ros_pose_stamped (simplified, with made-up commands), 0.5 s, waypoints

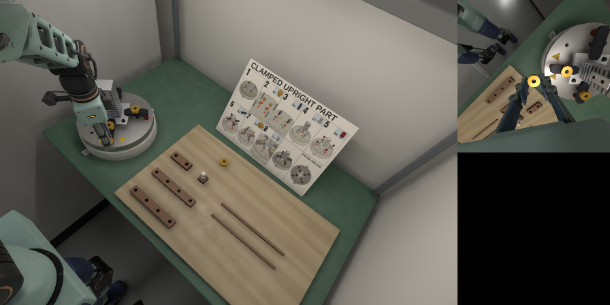R 366 213 169, 0 -1 -100, 45 89 -1, 29. Base. Camera 203 -291 821, 48 27 -83, 64 -76 12
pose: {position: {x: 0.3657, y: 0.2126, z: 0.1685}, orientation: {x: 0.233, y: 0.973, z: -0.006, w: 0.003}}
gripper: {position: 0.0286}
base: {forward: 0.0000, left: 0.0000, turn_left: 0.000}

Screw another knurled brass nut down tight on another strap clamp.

pose: {position: {x: 0.3827, y: 0.3468, z: 0.1831}, orientation: {x: -0.116, y: 0.993, z: -0.002, w: 0.001}}
gripper: {position: 0.0000}
